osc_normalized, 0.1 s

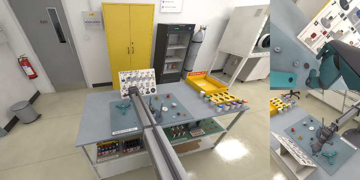R 896 264 43, 6 -8 -100, 96 29 4, 14, tips 17 24 104, 17 71 105, 6 36 86, -8 31 78, -18 32 70. Base. Camera 43 177 757, 82 4 -57, 5 -100 0

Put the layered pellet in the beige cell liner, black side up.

[0.004, 0.000, -0.030, 0.006, -0.004, -0.008, 0.77, 0.000, 0.009, -0.003, 0.001, -0.007, 0.001, 0.000, 0.000, 0.000, 0.000, 0.000, 0.000, 0.000, 0.000, 0.000, 0.000, 0.000, 0.000]
